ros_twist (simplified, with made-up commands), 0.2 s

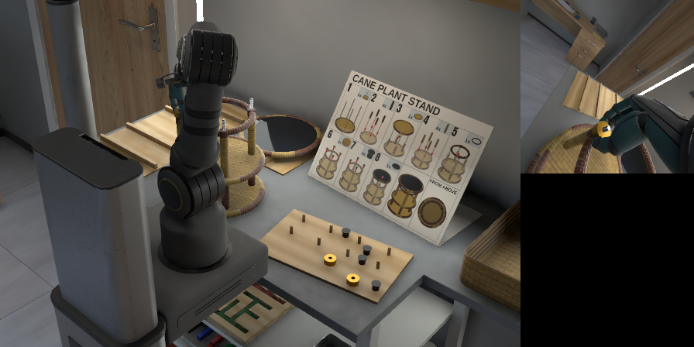R 293 295 249, 0 -1 -100, 43 90 -1, 22, tips 12 21 105, 18 56 106, 3 55 107. Base. Camera -671 -830 1005, 63 56 -53, 67 -74 1

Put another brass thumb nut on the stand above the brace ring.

twist: {linear: {x: -0.012, y: 0.008, z: -0.004}, angular: {x: -0.02, y: 0.03, z: -1.17}}
gripper: {position: 0.007}
thumb: {thumb_x: 0.006, thumb_y: -0.003, thumb_z: 0.000}
index: {index_x: -0.003, index_y: -0.005, index_z: -0.003}
middle: {middle_x: 0.004, middle_y: -0.004, middle_z: -0.006}
cmd_vel: {linear: {x: 0.000, y: 0.000}, angular: {z: 0.00}}
